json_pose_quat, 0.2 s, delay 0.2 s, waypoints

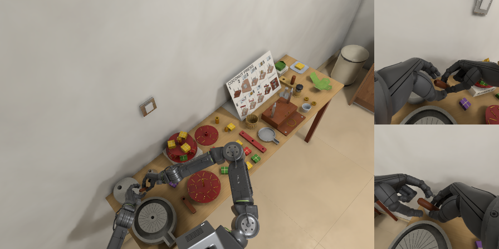R 553 -16 1010, 1 75 -67, 100 -1 0, 11, tips 12 25 104, 20 48 106, 5 49 105, -8 36 47, -18 35 42. L 550 8 1027, 8 -72 -69, -100 -5 -6, 37, tips 13 -14 104, 20 -64 105, 5 -65 105, -8 -34 56, -18 -33 50. Base. Camera -59 49 2257, 49 -31 -81, -65 -75 -11
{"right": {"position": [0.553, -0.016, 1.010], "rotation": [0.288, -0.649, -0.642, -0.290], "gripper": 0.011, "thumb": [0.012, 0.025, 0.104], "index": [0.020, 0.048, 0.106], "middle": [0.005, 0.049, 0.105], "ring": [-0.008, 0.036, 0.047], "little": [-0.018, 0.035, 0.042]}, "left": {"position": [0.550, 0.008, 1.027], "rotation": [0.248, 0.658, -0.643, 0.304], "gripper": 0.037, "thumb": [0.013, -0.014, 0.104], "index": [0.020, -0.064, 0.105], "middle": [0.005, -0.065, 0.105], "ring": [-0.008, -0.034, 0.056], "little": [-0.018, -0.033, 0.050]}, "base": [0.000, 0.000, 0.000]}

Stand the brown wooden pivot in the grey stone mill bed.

{"right": {"position": [0.553, -0.015, 1.011], "rotation": [0.287, -0.649, -0.644, -0.287], "gripper": 0.000, "thumb": [0.013, 0.039, 0.100], "index": [0.018, 0.041, 0.103], "middle": [0.005, 0.044, 0.103], "little": [-0.018, 0.034, 0.044]}, "left": {"position": [0.549, 0.009, 1.028], "gripper": 0.026, "thumb": [0.013, -0.020, 0.104], "index": [0.020, -0.057, 0.105], "middle": [0.005, -0.058, 0.105], "ring": [-0.008, -0.033, 0.055]}, "base": [0.000, 0.001, 0.000]}
